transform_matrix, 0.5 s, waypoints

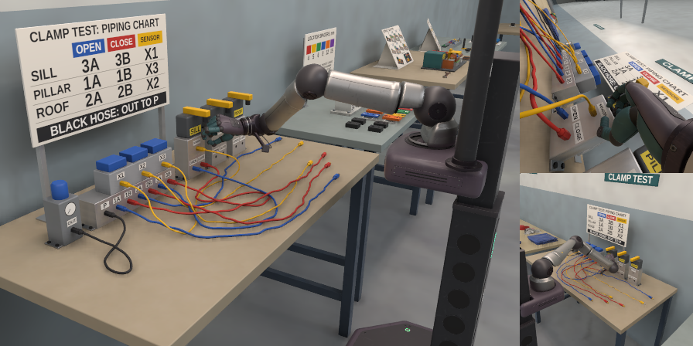R 760 139 122, 76 42 -50, 1 76 65, 10, tips 17 29 106, 17 65 108, 7 43 74, -9 40 64, -21 39 59. Base. Camera -214 1517 671, 45 -82 -37, -87 -49 2
matrix: -0.651 0.007 0.759 0.760 0.493 0.764 0.416 0.139 -0.577 0.645 -0.501 0.122; gripper: 0.010; thumb: 0.017 0.029 0.106; index: 0.017 0.065 0.108; middle: 0.007 0.043 0.074; ring: -0.009 0.040 0.064; little: -0.021 0.039 0.059
base: 0.000 0.000 0.000

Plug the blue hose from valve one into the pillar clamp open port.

matrix: -0.652 0.007 0.758 0.755 0.493 0.764 0.417 0.135 -0.576 0.645 -0.501 0.127; thumb: 0.018 0.029 0.106; index: 0.017 0.066 0.108; ring: -0.009 0.040 0.066
